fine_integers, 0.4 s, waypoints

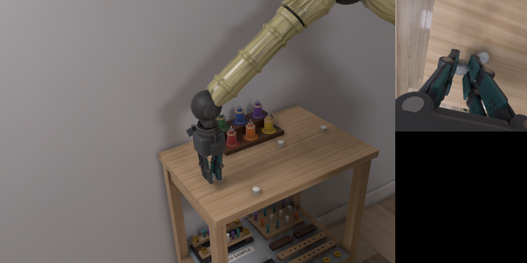R 714 263 54, 0 0 -100, -23 -97 0, 18. Base. Camera -37 897 776, 68 -54 -50, -66 -75 -8
71407,26315,5426,-31193,3667,-75,1773,0,0,0

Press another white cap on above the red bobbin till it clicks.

78258,14104,11469,-31186,3673,5,786,9,0,3
